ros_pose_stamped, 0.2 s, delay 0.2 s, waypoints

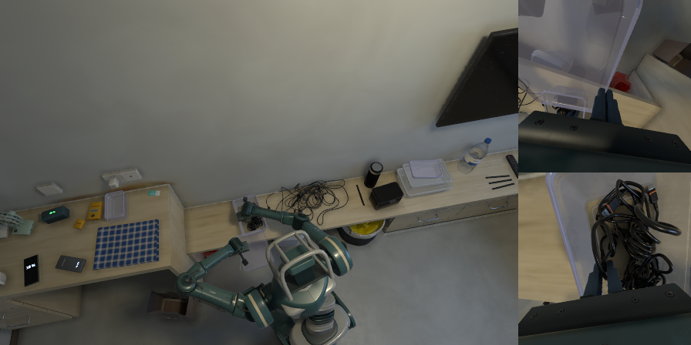R 582 9 48, 19 10 -98, -18 -97 -13, 10. L 375 146 192, 14 -4 -99, 24 97 0, 1. Base. Camera -224 236 1998, 46 -21 -86, -51 -86 -7
right_pose: {position: {x: 0.5819, y: 0.0090, z: 0.0484}, orientation: {x: -0.989, y: 0.097, z: -0.090, w: 0.058}}
right_gripper: {position: 0.0099}
left_pose: {position: {x: 0.3749, y: 0.1461, z: 0.1920}, orientation: {x: 0.123, y: 0.990, z: -0.010, w: 0.074}}
left_gripper: {position: 0.0013}
base: {forward: 0.0000, left: 0.0000, turn_left: 0.000}

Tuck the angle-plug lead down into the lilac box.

right_pose: {position: {x: 0.5817, y: 0.0064, z: 0.0489}, orientation: {x: -0.991, y: 0.082, z: -0.089, w: 0.060}}
right_gripper: {position: 0.0000}
left_pose: {position: {x: 0.3749, y: 0.1461, z: 0.1921}, orientation: {x: 0.122, y: 0.989, z: -0.011, w: 0.078}}
left_gripper: {position: 0.0003}
base: {forward: -0.0007, left: 0.0000, turn_left: 0.000}
